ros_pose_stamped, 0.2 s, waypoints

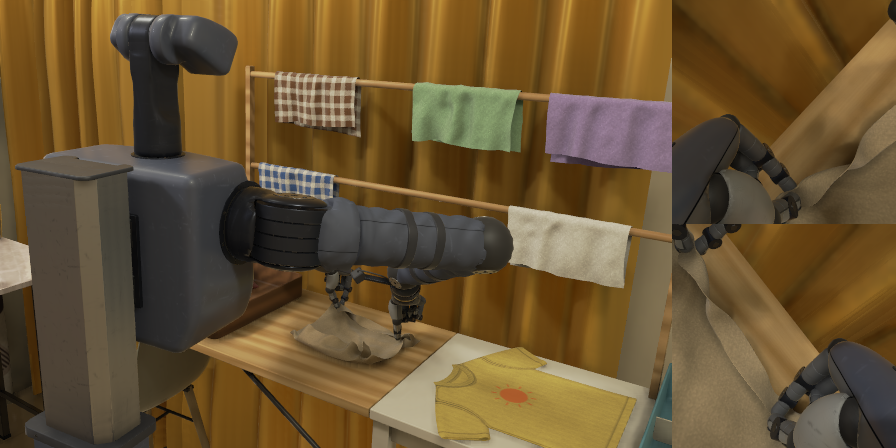R 598 -206 18, 2 0 -100, 96 27 2, 0, tips 16 42 122, 17 52 123, 7 45 62, -10 43 56, -22 42 51. L 642 -30 41, 7 -3 -100, -93 37 -7, 0, tips 15 -39 123, 17 -53 124, 7 -45 63, -10 -43 56, -22 -42 51. Base. Camera -715 -689 680, 86 43 -28, 46 -89 4
right_pose: {position: {x: 0.5975, y: -0.2055, z: 0.0182}, orientation: {x: 0.605, y: 0.796, z: 0.006, w: 0.008}}
right_gripper: {position: 0.0000}
right_thumb: {thumb_x: 0.0158, thumb_y: 0.0418, thumb_z: 0.1223}
right_index: {index_x: 0.0168, index_y: 0.0520, index_z: 0.1233}
right_middle: {middle_x: 0.0069, middle_y: 0.0450, middle_z: 0.0625}
right_ring: {ring_x: -0.0101, ring_y: 0.0432, ring_z: 0.0558}
right_little: {little_x: -0.0217, little_y: 0.0416, little_z: 0.0505}
left_pose: {position: {x: 0.6415, y: -0.0304, z: 0.0406}, orientation: {x: -0.562, y: 0.826, z: -0.031, w: 0.021}}
left_gripper: {position: 0.0000}
left_thumb: {thumb_x: 0.0150, thumb_y: -0.0394, thumb_z: 0.1229}
left_index: {index_x: 0.0165, index_y: -0.0533, index_z: 0.1242}
left_middle: {middle_x: 0.0066, middle_y: -0.0451, middle_z: 0.0627}
left_ring: {ring_x: -0.0097, ring_y: -0.0426, ring_z: 0.0562}
left_little: {little_x: -0.0219, little_y: -0.0420, little_z: 0.0512}
base: {forward: 0.0000, left: 0.0000, turn_left: 0.000}

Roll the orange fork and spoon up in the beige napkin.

right_pose: {position: {x: 0.6021, y: -0.2062, z: 0.0287}, orientation: {x: 0.605, y: 0.796, z: 0.016, w: 0.011}}
right_thumb: {thumb_x: 0.0167, thumb_y: 0.0495, thumb_z: 0.1195}
right_index: {index_x: 0.0183, index_y: 0.0444, index_z: 0.1204}
right_middle: {middle_x: 0.0068, middle_y: 0.0443, middle_z: 0.0632}
right_ring: {ring_x: -0.0103, ring_y: 0.0435, ring_z: 0.0556}
right_little: {little_x: -0.0213, little_y: 0.0415, little_z: 0.0505}
left_pose: {position: {x: 0.6414, y: -0.0303, z: 0.0407}, orientation: {x: -0.562, y: 0.826, z: -0.031, w: 0.021}}
left_thumb: {thumb_x: 0.0168, thumb_y: -0.0496, thumb_z: 0.1192}
left_index: {index_x: 0.0182, index_y: -0.0430, index_z: 0.1200}
left_middle: {middle_x: 0.0066, middle_y: -0.0451, middle_z: 0.0632}
left_ring: {ring_x: -0.0098, ring_y: -0.0427, ring_z: 0.0560}
left_little: {little_x: -0.0216, little_y: -0.0420, little_z: 0.0512}
